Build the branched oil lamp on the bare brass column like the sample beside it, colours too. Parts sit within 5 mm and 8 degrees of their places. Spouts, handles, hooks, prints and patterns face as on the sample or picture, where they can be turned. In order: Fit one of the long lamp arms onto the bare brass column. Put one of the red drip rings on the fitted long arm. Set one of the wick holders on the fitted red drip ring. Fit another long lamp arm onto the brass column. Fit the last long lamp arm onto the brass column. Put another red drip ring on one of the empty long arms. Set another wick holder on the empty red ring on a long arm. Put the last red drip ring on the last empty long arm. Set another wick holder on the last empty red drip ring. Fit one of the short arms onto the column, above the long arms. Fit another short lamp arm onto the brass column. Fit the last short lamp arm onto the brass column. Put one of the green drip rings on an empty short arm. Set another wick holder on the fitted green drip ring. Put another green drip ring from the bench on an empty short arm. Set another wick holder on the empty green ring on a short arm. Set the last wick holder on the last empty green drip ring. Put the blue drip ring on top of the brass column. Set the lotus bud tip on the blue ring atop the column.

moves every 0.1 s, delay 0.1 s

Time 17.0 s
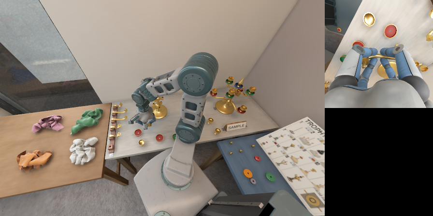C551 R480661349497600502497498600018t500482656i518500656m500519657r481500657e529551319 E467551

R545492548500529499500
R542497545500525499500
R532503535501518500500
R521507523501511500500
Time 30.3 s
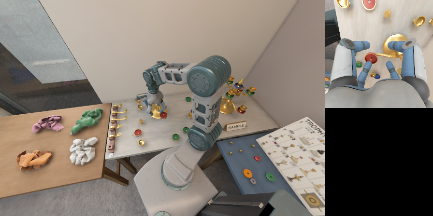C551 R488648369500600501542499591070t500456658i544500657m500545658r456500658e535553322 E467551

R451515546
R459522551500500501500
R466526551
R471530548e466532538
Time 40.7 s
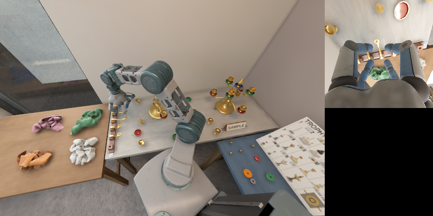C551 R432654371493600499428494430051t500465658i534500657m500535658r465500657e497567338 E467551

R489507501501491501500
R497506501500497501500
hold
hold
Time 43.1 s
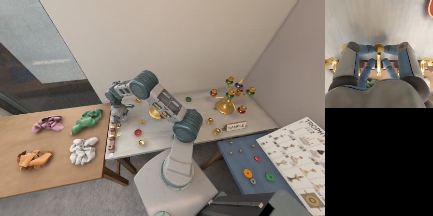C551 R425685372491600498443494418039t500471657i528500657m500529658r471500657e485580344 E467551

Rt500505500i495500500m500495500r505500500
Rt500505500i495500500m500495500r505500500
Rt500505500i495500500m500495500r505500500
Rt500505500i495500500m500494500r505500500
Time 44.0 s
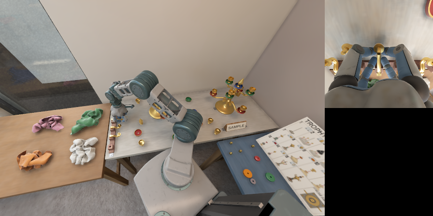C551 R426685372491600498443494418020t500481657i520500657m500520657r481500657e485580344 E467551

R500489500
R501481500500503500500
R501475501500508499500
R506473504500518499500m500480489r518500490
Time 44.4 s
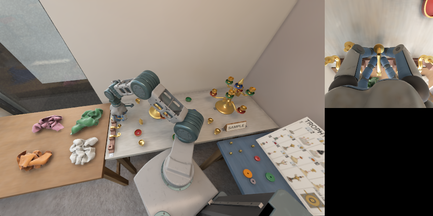C551 R426681372491600499442494419018t500482656i518500657m500519657r482500657e486579343 E467551

R513475509500530499500
R518479512500539499500
R519484512500542498500
R519487512499542498500
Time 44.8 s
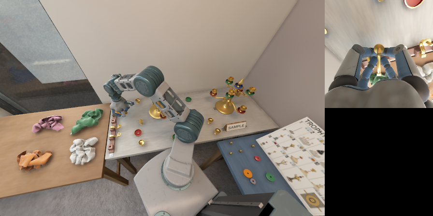C551 R430671375493600502414495449018t500482656i518500657m500519657r482500657e491573342 E467551

R518489512499542499500e510497501
R518490512499543500500
R518492511499542500500
R517493512499542499500
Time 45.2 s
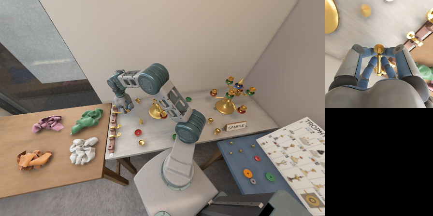C551 R438666380496600504400496509018t500482656i518500657m500519657r482500657e496571341 E467551

R517493512499542499500
R517493511499542500500
R517493511499542500500
R517493512500542500500e510500502
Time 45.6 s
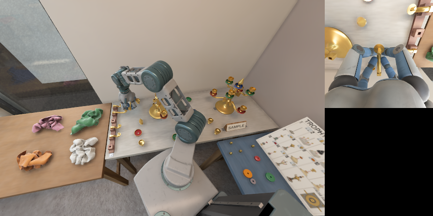C551 R446663385499600504425497566018t500482656i518500657m500519657r482500657e499569343 E467551

R517494512500542500500
R518494511500542500500
R517494512500542500500
R518495512500542500500
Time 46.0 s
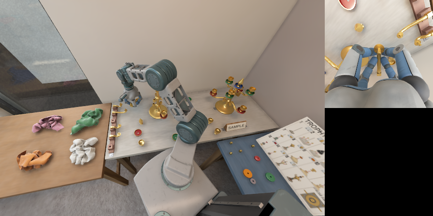C551 R453660390502600503477497597018t500482656i518500657m500519657r482500657e503568344 E467551

R520495513500542500500
R521495514500542500500
R521496514500542501500
R522499514500540500500
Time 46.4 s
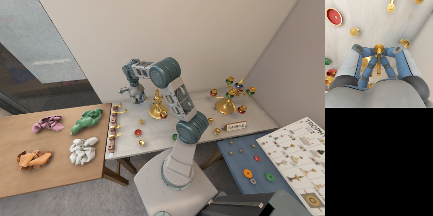C551 R462658395503600501539498592018t500482656i518500657m500519657r482500657e506567346 E467551

R521503514500536500500e510504507
R515506510500526500500
R508506505501515500500
R502504502501507500500
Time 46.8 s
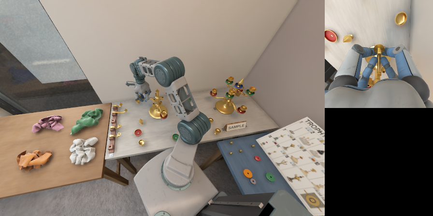C551 R470660401503600500579498561018t500482656i518500657m500519657r482500657e510568349 E467551

hold
hold
hold
R500499499t500511495m501479488
hold
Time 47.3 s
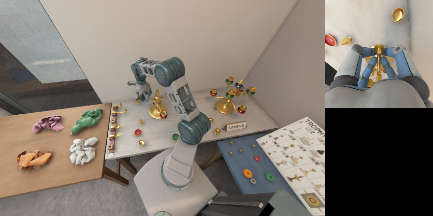C551 R471661401503600500583498556018t500482656i518500657m500519657r482500657e511568349 E467551

hold
hold
R500506500500501499500
R500512500500501498500
R500511499
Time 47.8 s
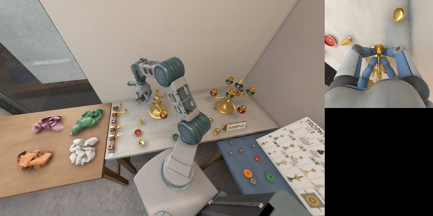C551 R471662401504600500583497555018t500482656i518500657m500519657r482500657e510568349 E467551

R500506499
R500503500
R500503501
R501504500
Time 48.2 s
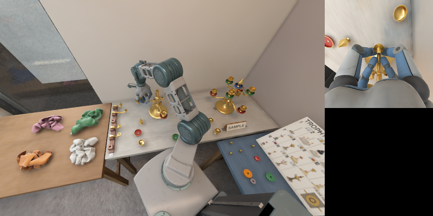C551 R471665401504600500583496555018t500482657i518500657m500518657r482500657e509569350 E467551

R501505498
R500506499500500499500
R500507500m501480488
R500508500500501498500m501480488
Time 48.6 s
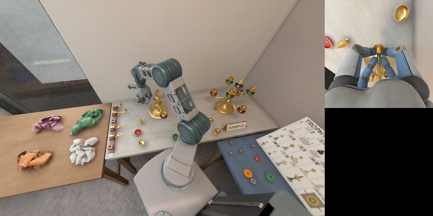C551 R471668401505600500583495556018t500482657i518500657m500519657r482500656e508570351 E467551

R500507500500500498500m501480489
R500504500m501480489
Rm501480489
Rm501480489
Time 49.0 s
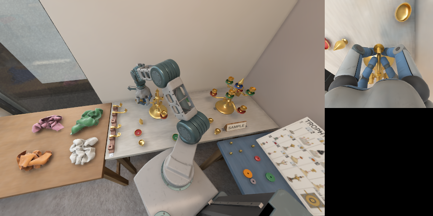C551 R471671401507600500583494556018t500482657i518500657m500518657r482500656e506572352 E467551

Rm501480489
Rm501480489
Rm501480489
Rt500508496i485500492m501484492r514500492
Rt500503499i495500498m500495498r505500498
Rt500499500i501500500m500501500r499500500
Rt500497500i503500500m500503500r497500500
Rt500495500i505500500m500505500r495500500
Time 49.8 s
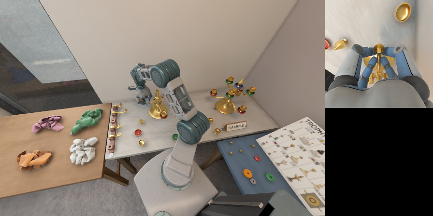C551 R471670401507600500583494556020t500481657i520500657m500520657r481500657e506572352 E467551

R500500500t500491500i509500500m500508500r491500500
Ri508500500m500508500r491500500
Ri505500500m500505500r495500500
R500499500i501500500m500501500
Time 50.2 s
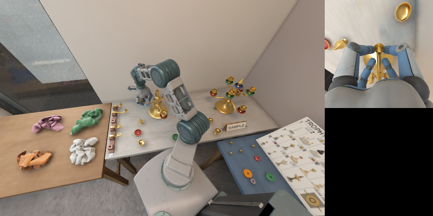C551 R471670401507600500583494556036t500472657i528500657m500527657r473500657e506572352 E467551

R500491500
R499481499500498500500
R493469498500488500500
R486463496500476500500
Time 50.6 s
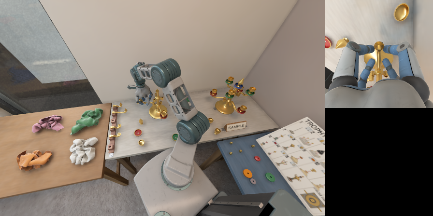C551 R471666401507600501582494557039t500471657i529500657m500529657r471500657e507570350 E467551

R475468493500466500500
R467478490500461500500
R463488489500458500500
R464493490500458500500e484504496
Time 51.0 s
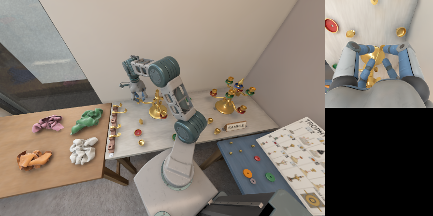C551 R461653399505600504549494587039t500471657i529500657m500529657r471500657e504566346 E467551

R465496491500458501500e487506497
R466499491500458502500
R465500490500457503500
R463501490499457503500
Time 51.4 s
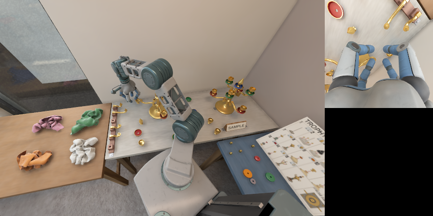C551 R445651395501600506489494599039t500471657i529500657m500529657r471500657e498568345 E467551

R461503490498458503500
R460505490498460504500
R467510492498467503500
R477513494498477502500
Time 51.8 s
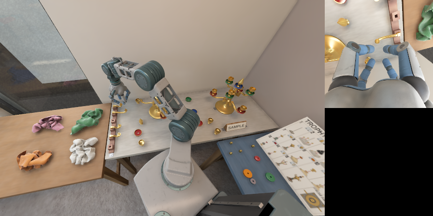C551 R429653390494600502433494574039t500471657i529500657m500528657r471500657e490571347 E467551

R488511497499488502500
R496507499
hold
hold
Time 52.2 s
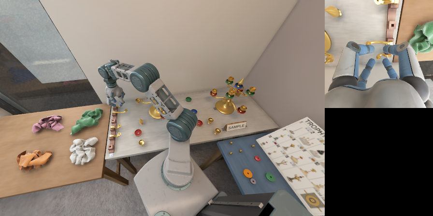C551 R422657388492600499418494557039t500471657i529500657m500529657r471500657e485575349 E467551

hold
hold
hold
R500510500
R500521500e498511503
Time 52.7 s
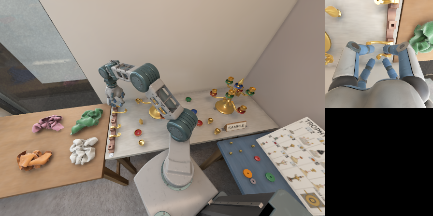C551 R422657388491600499419493558039t500471657i529500657m500529657r471500657e485575349 E467551

R500534500
R501542500500500500500
R500544499
R500541500
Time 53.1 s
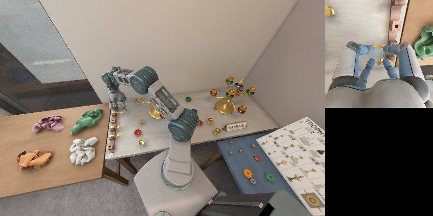C551 R422670388492600499419494558039t500471657i529500657m500528657r471500657e483580351 E467551

R500531500
R500520500
R500509500
hold
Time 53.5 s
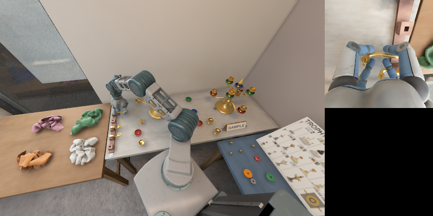C551 R422684388492600499419494558039t500471657i529500657m500528657r471500657e481586353 E467551

hold
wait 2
Rt500504500i495500500m500495500r504500500
hold
Rt500504500i495500500m500495500
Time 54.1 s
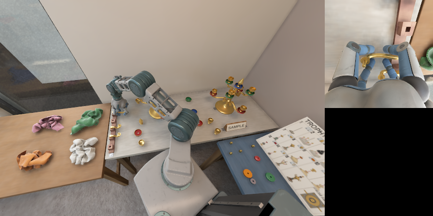C551 R422685388491600499419494558037t500472657i528500657m500527657r472500657e480586353 E467551

Rt500504500i495500500m500495500r504500500
Rt500504500i495500500m500495500
Rt500504500i495500500m500495500r504500500
Rt500504501i498500500m500498500r504500501
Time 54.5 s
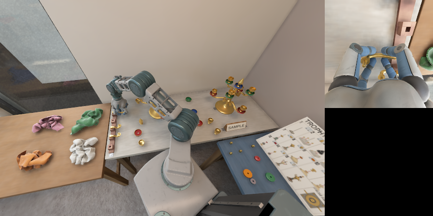C551 R422685388491600499419494558025t500477657i521500657m500521658r477500657e481586353 E467551

Rt500504501i501500500m500500499r504500501
Rt500501500i498500499m500498499r499500500
Rt500505497i489500496m500489496r507500496
Rt500510494i481500491m500481491r515500491
Rt500513493i478500488m500477488r521500489
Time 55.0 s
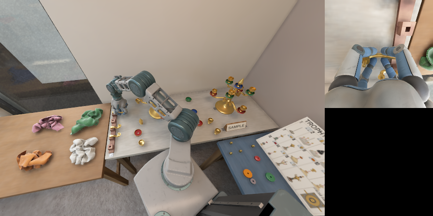C551 R422685388491600499419494558020t500481657i519500657m500519658r480500657e481586353 E467551

R500496500r519500490
R500490500
R501483500
R501477500
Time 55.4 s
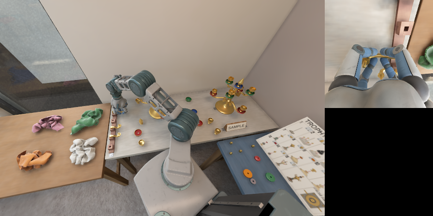C551 R423682388491600499419494558017t500482656i518500657m500518657r481500656e481585352 E467551

R508469504500498499500
R521463509500495499500e520485499
R536462515500493499500e530484501
R546464520500492499500
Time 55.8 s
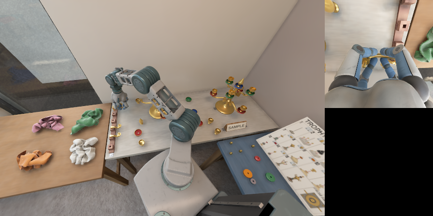C551 R429669391493600499416494554017t500482656i518500657m500518657r481500656e486579351 E467551

R550468522500491498500
R552472523500489498500
R553474525500489498500
R554475526500489498500
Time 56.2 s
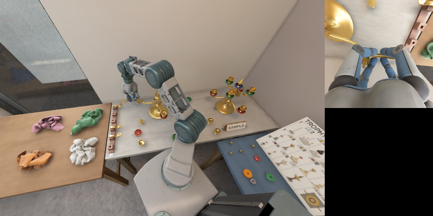C551 R450656400495600498409496541017t500482656i518500657m500518657r481500656e501573352 E467551

R554478527501488498500
R554480528501488499500e529498505
R554481529500488499500e527502508
R554483529500488499500e525504510
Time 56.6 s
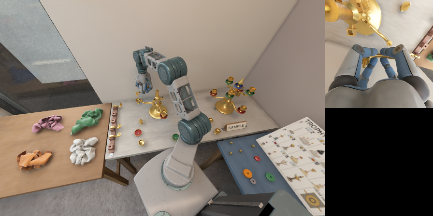C551 R474646412497600498403497524017t500482656i518500657m500518657r481500656e514569353 E467551

R554487529500488499500
R555492527501489499500
R552501519501490499500
R546513508500492500500
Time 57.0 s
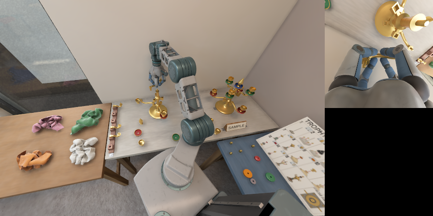C551 R497642423498600498400498507017t500482656i518500657m500518657r481500656e524571358 E467551

R535525495500493500500
R524535484500493500500
R513534479501494499500
R506527481501496500500
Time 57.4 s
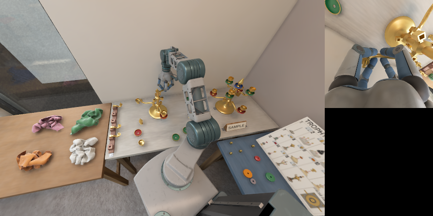C551 R511654420498600498400498496017t500482656i518500657m500518657r481500656e533572356 E467551

R502517487500498500500e505502493
R501509493
R500503497i480501489r518501491
Ri480501489r518501491
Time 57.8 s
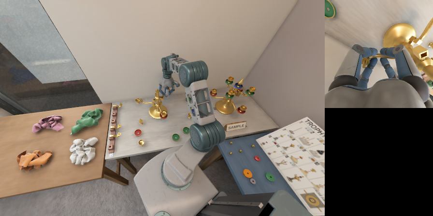C551 R512661416498600498400498493017t500482656i518500657m500518657r481500656e535572352 E467551

Ri480501489r518501491
Ri480501489r518501491
Ri480501489r518501490
Ri480501489r518501490
Ri480501489r518501490
Ri480501489r518501490
Ri480502489r518502491
R500503499i480502489r518502491
R501510499500500501500i480502489r518502491
